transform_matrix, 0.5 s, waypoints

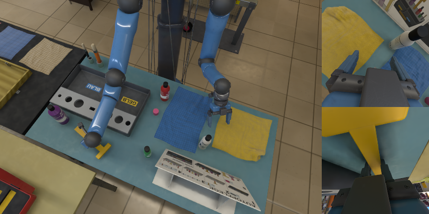R 584 -475 838, -31 -39 -87, 79 -61 0, 31. L 526 249 936, 53 9 -85, 18 -98 0, 94. Base. Camera 928 -90 1911, -45 2 -89, 1 100 2
right matrix: 0.533 0.789 -0.307 0.584 0.684 -0.615 -0.394 -0.475 -0.499 0.000 -0.867 0.838; gripper: 0.031
left matrix: 0.831 0.179 0.527 0.526 0.154 -0.984 0.092 0.249 0.535 0.005 -0.845 0.936; gripper: 0.094
base: 0.000 0.000 0.000

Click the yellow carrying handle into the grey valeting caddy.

right matrix: 0.540 0.785 -0.302 0.584 0.679 -0.619 -0.395 -0.475 -0.498 0.008 -0.867 0.852; gripper: 0.000
left matrix: 0.832 0.180 0.524 0.526 0.154 -0.984 0.093 0.249 0.532 0.003 -0.847 0.935
